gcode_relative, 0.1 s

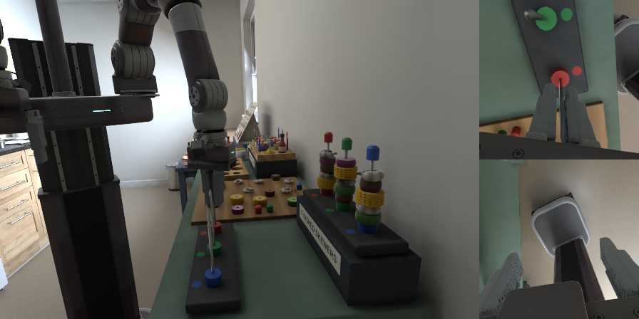R 309 -114 230, 0 0 -100, -26 -97 0, 94. L 439 231 103, -1 -1 -100, -81 -59 1, 13. Base. Camera 921 -23 317, -81 55 -23, 57 82 -4

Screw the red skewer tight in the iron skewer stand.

T1 G91 G1 X-0.3 Y-0.4 Z0.1
T2 G91 G1 X0.0 Y0.0 Z0.0 A0.0 B0.0 C0.0 S3.6
